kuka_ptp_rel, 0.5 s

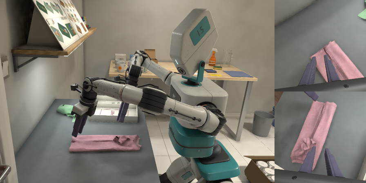R joints 118 35 -97 120 99 -66 76, 411 -25 96, 27 32 -91, 22 -94 -26, 30. L joints 116 21 -113 74 110 -68 21, 611 92 87, 29 -15 -95, -45 -89 0, 26. Torso joints 194. Base. Camera 451 1064 632, -10 -94 -33, -99 9 5

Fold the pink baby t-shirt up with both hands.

R: PTP_REL {A1 -1.69, A2 -2.88, A3 1.79, A4 -3.97, A5 2.64, A6 -2.68, A7 -15.25}
R: GRIP(33.8)
L: PTP_REL {A1 -1.63, A2 2.36, A3 2.16, A4 0.02, A5 -0.76, A6 -0.08, A7 -12.36}
L: GRIP(39.6)
